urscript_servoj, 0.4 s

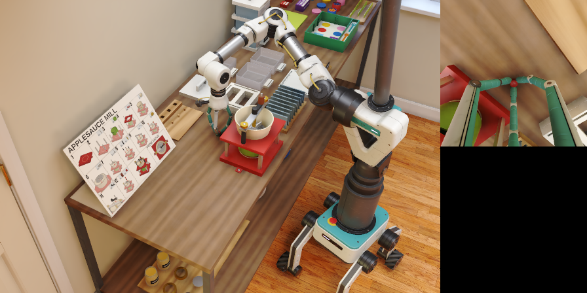R joints 60 117 -54 113 -74 77 -35, 358 -524 800, 0 1 -100, -82 -57 0, 13, tips 0 -12 199, 12 6 200, -12 7 199. Torso joints 155. Base. Camera 1375 553 2119, -50 -53 -69, -73 69 0
servoj([1.0475, 2.0502, -0.9343, 1.9666, -1.2927, 1.3513, -0.6025])
rq_move(236)
set_thumb([0.000, -0.012, 0.199])
set_index([0.012, 0.006, 0.200])
set_middle([-0.012, 0.007, 0.199])
set_torso([0.155])
set_base([0.000, 0.000, 0.0000])

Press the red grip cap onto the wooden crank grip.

servoj([1.0708, 2.1142, -0.7074, 1.9570, -1.1668, 1.5757, -0.5863])
rq_move(254)
set_thumb([0.000, -0.005, 0.197])
set_index([0.002, 0.001, 0.196])
set_middle([-0.002, 0.001, 0.196])
